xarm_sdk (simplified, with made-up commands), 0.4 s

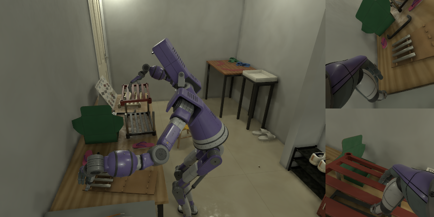R 498 -388 319, -8 28 -96, 96 26 0, 60, tips 14 10 124, 21 85 125, 5 85 125, -13 86 121. L 518 554 183, 28 19 -94, -57 82 0, 30, tips 15 -24 124, 21 -69 125, 4 -70 125, -13 -70 122. Base. Camera 41 1244 955, 12 -89 -43, -99 -13 -1
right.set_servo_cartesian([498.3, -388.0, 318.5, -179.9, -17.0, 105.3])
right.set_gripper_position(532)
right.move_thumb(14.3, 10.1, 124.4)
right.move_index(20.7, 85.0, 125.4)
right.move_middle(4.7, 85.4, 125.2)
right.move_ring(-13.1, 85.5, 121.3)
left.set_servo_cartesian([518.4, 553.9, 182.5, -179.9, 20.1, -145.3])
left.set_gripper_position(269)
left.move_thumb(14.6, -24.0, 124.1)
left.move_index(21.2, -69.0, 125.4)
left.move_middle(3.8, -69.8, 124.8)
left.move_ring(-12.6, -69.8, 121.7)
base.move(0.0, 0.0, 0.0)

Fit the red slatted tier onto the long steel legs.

right.set_servo_cartesian([498.4, -388.2, 319.5, -179.9, -17.0, 105.2])
right.set_gripper_position(399)
right.move_thumb(16.1, 42.1, 118.4)
right.move_index(20.2, 66.6, 123.5)
right.move_middle(4.5, 75.0, 123.3)
right.move_ring(-12.4, 81.0, 121.6)
left.set_servo_cartesian([518.6, 553.8, 182.6, -180.0, 20.1, -145.3])
left.set_gripper_position(270)
left.move_thumb(14.5, -24.1, 124.1)
left.move_ring(-12.6, -70.2, 121.3)
base.move(-2.7, 6.5, 0.0)
